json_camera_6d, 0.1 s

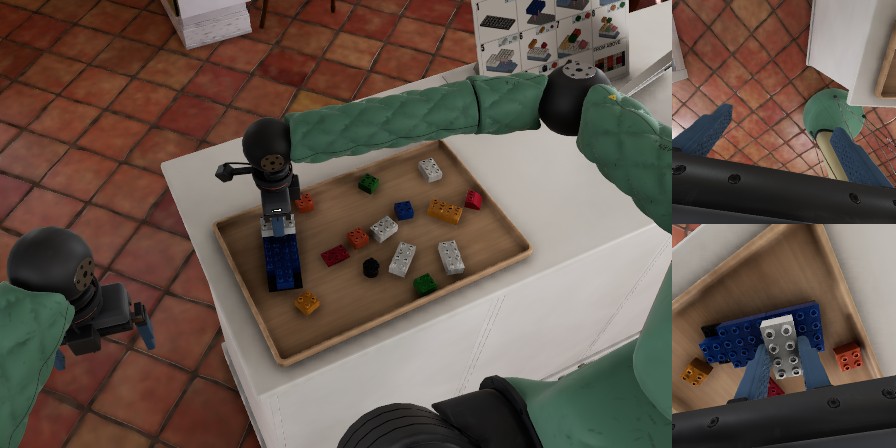R -110 -3 1205, -1 61 80, -15 -79 60, 30. L -316 172 872, -1 60 80, 97 -20 16, 110. Base. Camera 1033, 1 -60 -80
{"right": {"position": [-0.110, -0.003, 1.205], "rotation": [-0.989, 0.116, -0.097, -0.151, -0.788, 0.598], "gripper": 0.030}, "left": {"position": [-0.316, 0.172, 0.872], "rotation": [-0.256, -0.773, 0.581, 0.967, -0.200, 0.160], "gripper": 0.110}, "base": [0.000, 0.000, 0.000]}

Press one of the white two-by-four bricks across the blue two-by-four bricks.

{"right": {"position": [-0.110, -0.001, 1.208], "rotation": [-0.989, 0.113, -0.100, -0.150, -0.788, 0.597], "gripper": 0.020}, "left": {"position": [-0.316, 0.172, 0.872], "rotation": [-0.256, -0.772, 0.582, 0.967, -0.200, 0.160], "gripper": 0.110}, "base": [0.000, 0.000, 0.000]}
